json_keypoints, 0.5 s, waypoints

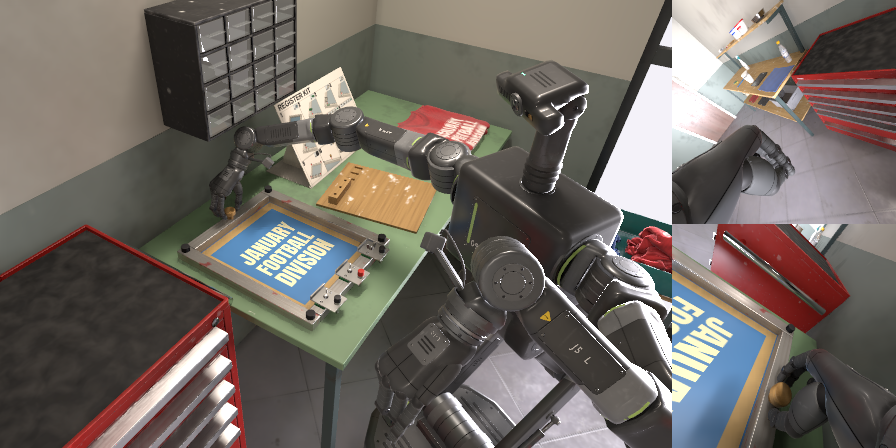R 424 -684 55, 0 0 -100, 94 34 0, 38, tips 15 20 124, 24 73 125, 6 73 125, -10 41 66, -21 39 59. L 504 246 401, 0 0 -100, -100 0 0, 0, tips 13 -49 121, 21 -45 123, 5 -50 125, -12 -51 122, -28 -88 110. Base. Camera 780 520 975, -41 -67 -61, -87 49 5
{"right": {"points": [424.5, -683.5, 175.0, 396.9, -693.8, 55.1, 451.4, -674.4, 54.9], "thumb": [15.5, 20.1, 124.4], "index": [23.8, 73.1, 125.5], "middle": [6.3, 72.8, 125.1], "ring": [-10.2, 40.6, 66.3], "little": [-21.3, 39.4, 59.3]}, "left": {"points": [504.0, 246.3, 521.4, 494.0, 246.5, 401.4, 514.0, 246.4, 401.4], "thumb": [13.0, -49.2, 121.0], "index": [20.9, -45.0, 123.2], "middle": [5.1, -50.4, 124.7], "ring": [-12.1, -50.8, 121.7], "little": [-27.6, -88.1, 109.6]}, "base": [0.0, 0.0, 0.000]}

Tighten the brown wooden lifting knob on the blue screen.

{"right": {"points": [425.0, -683.4, 174.5, 399.5, -697.3, 54.5, 450.5, -669.9, 54.4], "thumb": [15.5, 19.4, 124.5], "index": [23.7, 73.2, 125.4], "ring": [-10.3, 40.3, 65.7], "little": [-21.0, 39.5, 59.3]}, "left": {"points": [504.4, 246.4, 521.3, 494.0, 246.4, 401.3, 514.6, 246.4, 401.3], "thumb": [21.1, -82.4, 98.2], "index": [19.0, -27.4, 113.1], "middle": [4.9, -38.3, 118.3], "ring": [-12.2, -51.2, 121.8], "little": [-27.5, -87.5, 110.1]}, "base": [-0.1, 0.0, 0.000]}
